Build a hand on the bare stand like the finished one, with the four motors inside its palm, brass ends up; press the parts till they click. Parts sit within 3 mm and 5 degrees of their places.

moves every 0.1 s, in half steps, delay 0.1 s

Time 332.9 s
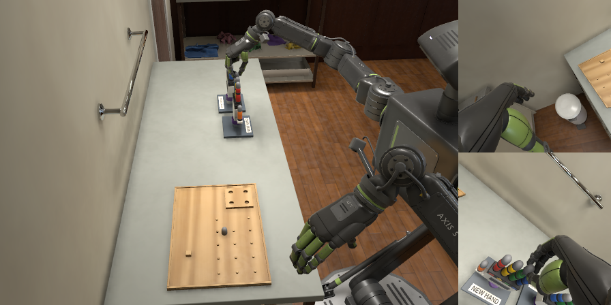C537 R511679602500600500400500492005t514536624i524560626m506553624r490543556l478542551e603653584 L548656371500600500596500527096t515512623i521394624m504394625r487393622l472396602e617644328

R502508500i496481492m500501501
R501506498
R501504498
R501504498t507518493i498482493
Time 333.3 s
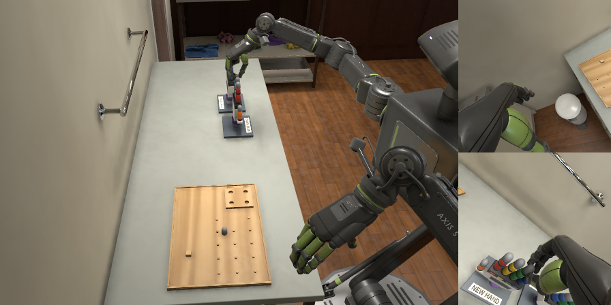C537 R512681602500600500400500492006t514535624i522560626m506553625r490543556l478542551e604653584 L548656371500600500596500527096t515512623i521394624m504394625r487393622l472396602e617644328

R501504498
R502504500
Ri496481492m500499500
hold
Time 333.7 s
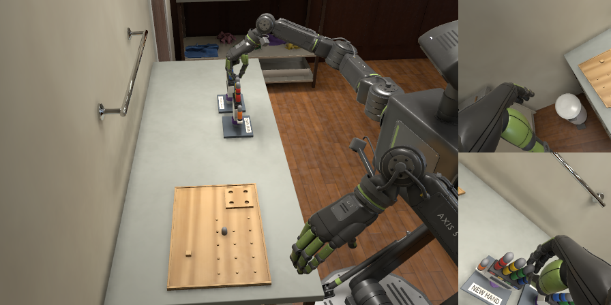C537 R512681602500600500400500492006t515536624i524560626m506554625r490543556l478542551e604653584 L548656371500600500596500527096t515512623i521394624m504394625r487393622l472396602e617644328

Ri497482493
Rt507520493i498480492
R502510500t507522491i498479491m500499499
R502518500
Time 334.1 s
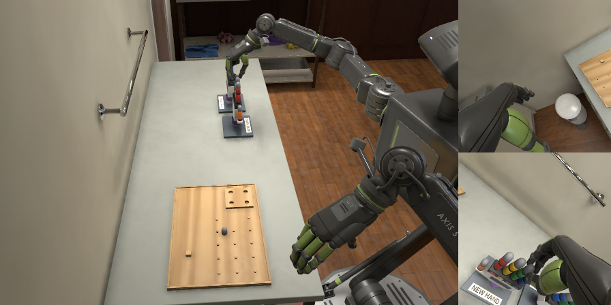C537 R512681602500600500400500492006t515536624i524560626m506553625r490543556l478542551e604653584 L548656371500600500596500527096t515512623i521394624m504394625r487393622l472396602e617644328

R502522501i495479490
R502526501t508519492i493479490m500492495
R503530503
R503530505t510519493i494480491
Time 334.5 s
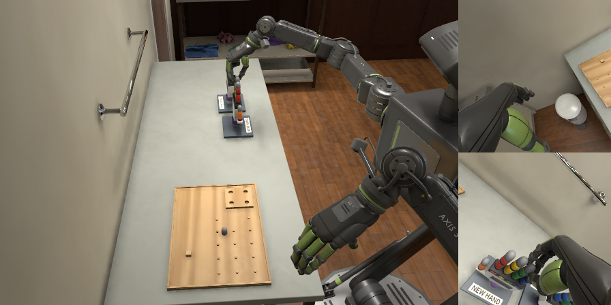C537 R512683602499600500400499492002t513537623i526559625m506550623r490543556l478542551e605653584 L548656371500600500596500527096t515512623i521394624m504394625r487393622l472396602e617644328

R503530505t505522492i495487496m499495497
R503528505
R501520504
R499512502
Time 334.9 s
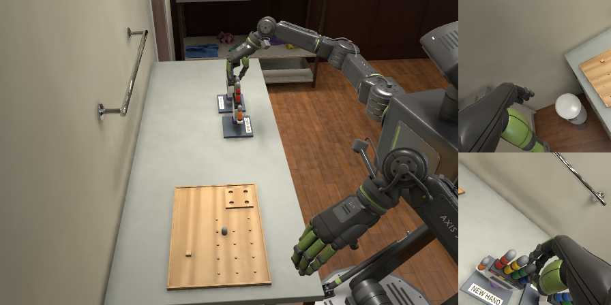C537 R512684603498600500400498492000t512539622i526561626m506548621r490543556l478542551e605653584 L549656371500600500596500527096t515512623i521394624m504394625r487393622l472396602e617644328

R498502499
R497496497
hold
R498498499t505521492i495482494m499495498
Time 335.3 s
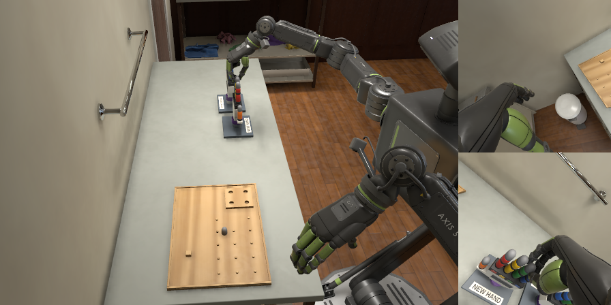C537 R512684603500600500400500492001t512539623i526561626m506548621r490543556l478542551e605653584 L548656372500600500596500527096t515512623i521394624m504394625r487393622l472396602e617644328

hold
hold
R498496499
R498494499
Rt506522491
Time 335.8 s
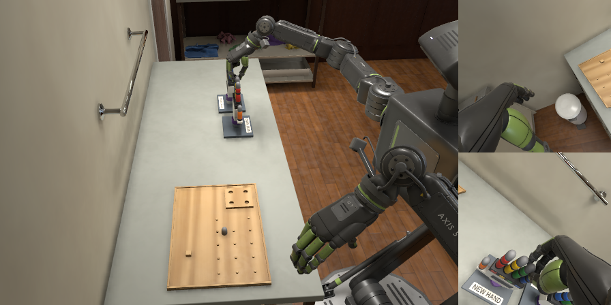C537 R512683602500600500400500492001t511538623i526561627m505547622r490543556l478542551e604653584 L548656371500600500596500527096t515512623i521394624m504394625r487393622l472396602e617644328

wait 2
Rt503512496i498491497m500498499
Rt500499500i500499500m500499500
Rt500498500i500502500m500502500
Rt500496500i499504500m500505500
Rt501490500i500510499m500514502r500499502l500499501
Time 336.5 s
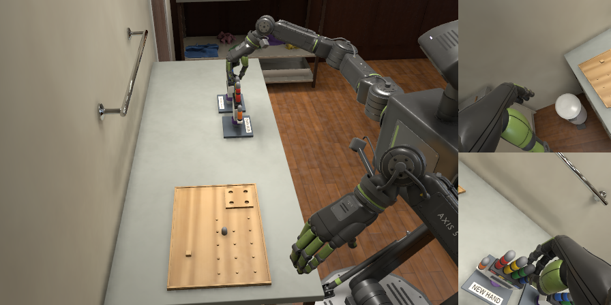C537 R512683603500600500400500492005t511535624i526562627m505548622r490543556l478542551e604653584 L548656372500600500596500527096t515512623i521394624m504394625r487393622l472396602e617644328

Rt503487501i499509499m500517503r500500504l500500503
Rt503491501i499505499m501515503r500499504l500499503
Rt502497500i498500499r500497504l501498506
Rm501504501r500498504
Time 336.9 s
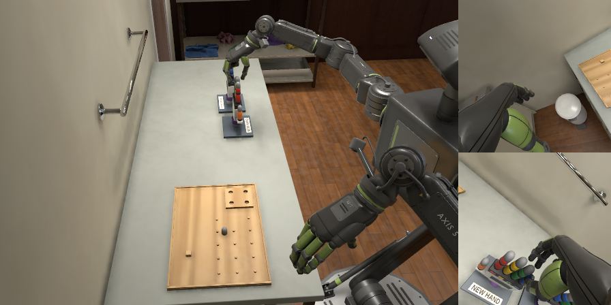C537 R511683602500600500400500492029t514524624i525570626m505566625r490542560l478541554e604653584 L548656371500600500596500527096t515512623i521394624m504394625r487393622l472396602e617644328

Rt501501500r500499504l500500503
Rr500501503l500500502
Rr500500502
Rr500500502
Rl501500501
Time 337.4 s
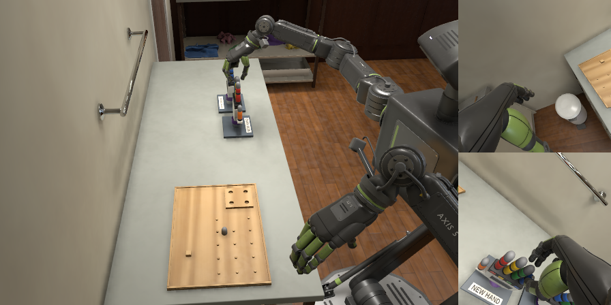C537 R511683602500600500400500492029t515525624i524569625m506568625r490540565l478539559e604653584 L548656371500600500596500527096t515512623i521394624m504394625r487393622l472396602e617644328

hold
R501490498
R501474498
R501458487500498500500
R499446471500496500500
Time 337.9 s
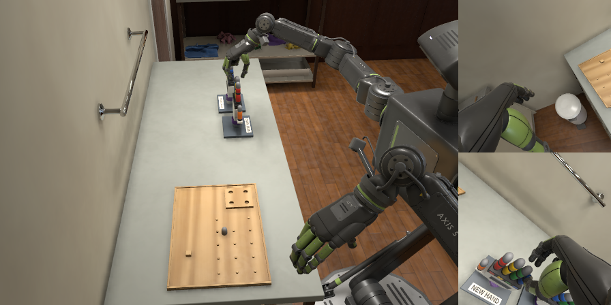C537 R511680602500600500400500492029t515525624i524569625m506568625r490541566l479539560e604653584 L548656372500600500596500527096t515512623i521394624m504394625r487393622l472396602e617644328

R498450443500492500500t500499500i500501500m500502500
R494468413502486500500
R492488395502482500500
R492502388500482500500
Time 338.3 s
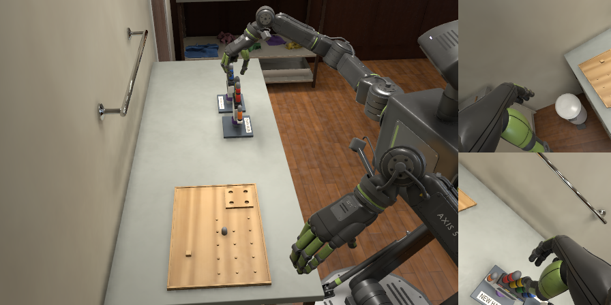C537 R510672585500600501402500482031t515524624i524570625m506570626r490541566l479539560e602653583 L548656371500600500596500527096t515512623i521394624m504394625r487393622l472396602e617644328

R493512390498482500500
R491516391498482500500
R491520391500482500500
R491522391500482500500
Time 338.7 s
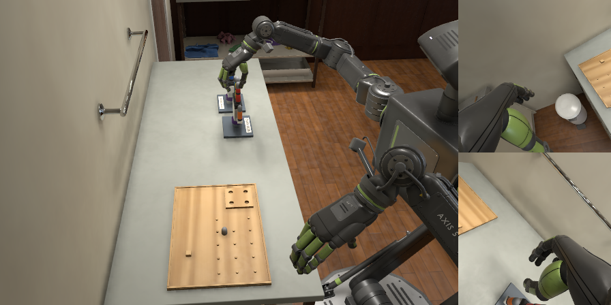C537 R508675565500600501404500471031t515524624i524570625m506570626r490541566l479539560e601653583 L548656372500600500596500527096t515512623i521394624m504394625r487393622l472396602e617644328

R493524392498484500500
R493526392498484500500
R492526395500482500500
R492528395500482500500
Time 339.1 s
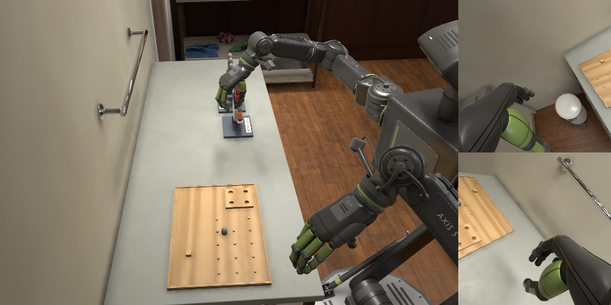C537 R507681542500600501409500459031t515524624i524570625m506570626r490541566l479539560e596653582 L548656371501600500596500527096t515512623i521394624m504394625r487393622l472396602e617644328

R492530395500484500500
R492532395500484500500e449502480 Le500500502
R492534395500482500500
R492532397499482502500
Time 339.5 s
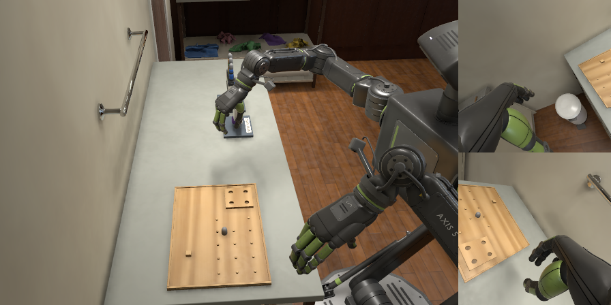C537 R504688519500600501415501448031t515524624i524570625m506570626r490541566l479539560e585654578 L548656371501600500596500527096t515512623i521394624m504394625r487393622l472396602e617644328

R494536396500484500500
R495536398500484500500
R493538399498484500500
R493540399498484500500
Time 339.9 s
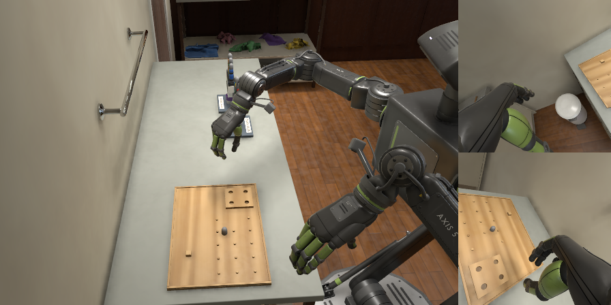C537 R503696497500600501422501438031t515524624i524570625m506570626r490541566l479539560e572656571 L548656371501600500596499527096t515512623i521394624m504394625r487393622l472396602e617644328

R493540399500484500500
R493542401500484502500
R494544403500484502500e448518441
R494546403500484502500e448516433
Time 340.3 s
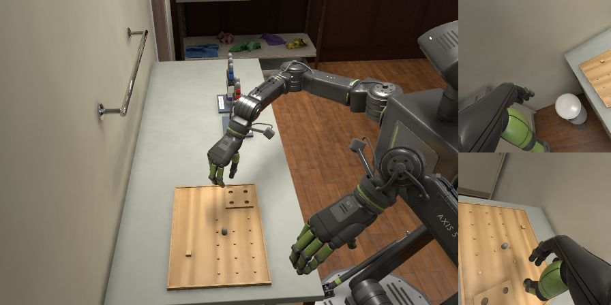C537 R501706476500600501430501429031t515524624i524570625m506570626r490541566l479539560e559660559 L548656371501600500596500527096t515512623i521394624m504394625r487393622l472396602e617644328

R493550407498486500500
R495554415498486500500
R496552435500490502500
R499548463500494502500
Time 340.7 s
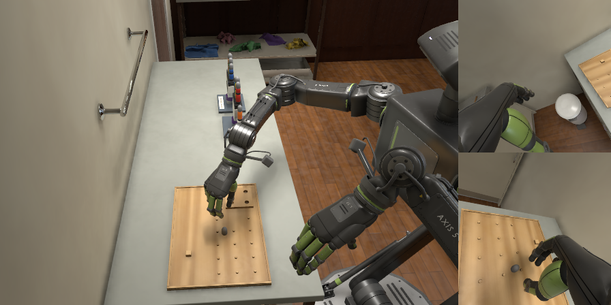C537 R499717456500600501438501421031t515524624i524570625m506570626r490541566l479539560e549665545 L548656371501600500596500527096t515512623i521394624m504394625r487393622l472396602e617644328

R501534487
R501514498
hold
hold
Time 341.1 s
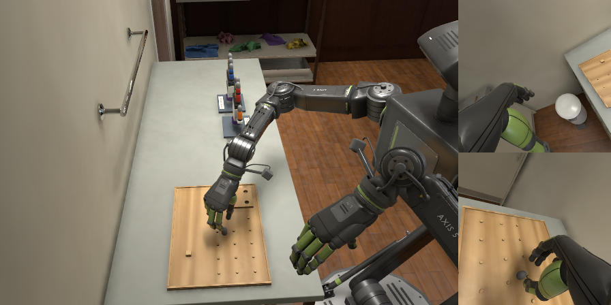C537 R499724453499600502439501421031t515524624i524570625m506570626r490541566l479539560e548669540 L548656371500600500596500527096t515512623i521394624m504394625r487393622l472396602e617644328

hold
hold
hold
R501498504
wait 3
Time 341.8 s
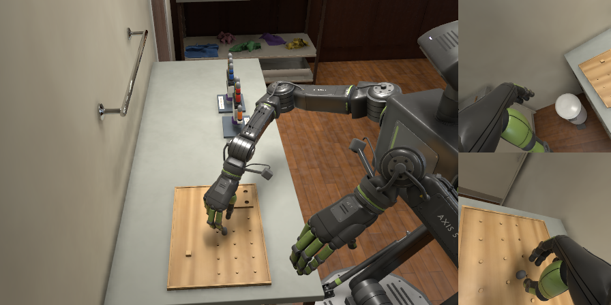C537 R499724453499600501439501421031t515524624i524570625m506570626r490541566l479539560e548669540 L548656371500600500596500527096t515512623i521394624m504394625r487393622l472396602e617644328

R502510501
R505524503498500499500
R505532503
R502530501
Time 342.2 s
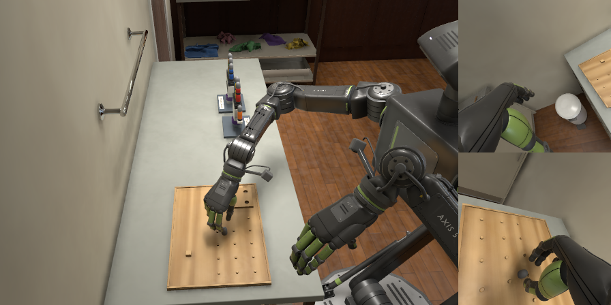C537 R499727454500600501439500421031t515524624i524570625m506570626r490541566l479539560e548671540 L548656371500600500596500527096t515512623i521394624m504394625r487393622l472396602e617644328

R502526500
R500520500
R500512502
R502506501
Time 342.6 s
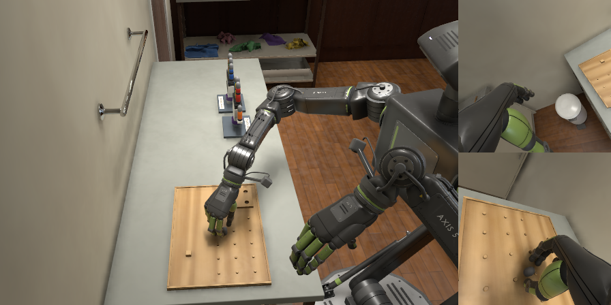C537 R499732453500600500439500421031t515524624i524570625m506570626r490541566l479539560e548673540 L548656371501600500596499527096t515512623i521394624m504394625r487393622l472396602e617644328

hold
hold
Rt500505500i500496500m500495500
hold
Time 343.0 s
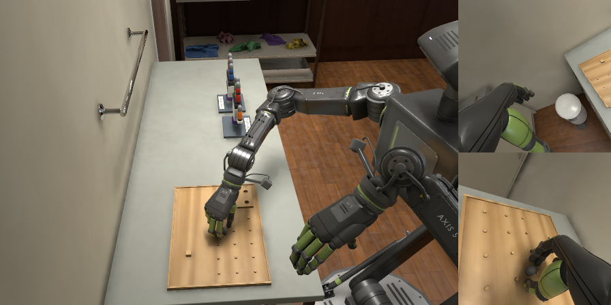C537 R499733454500600500439500421031t515524624i524570625m506570626r490541566l479539560e549673540 L548656371500600500596500527096t515512623i521394624m504394625r487393622l472396602e617644328

Ri500496500m500495500
Rt500504500i500496500m500494500
Rt500504500i500496500m500495500
Ri500496500m500494500
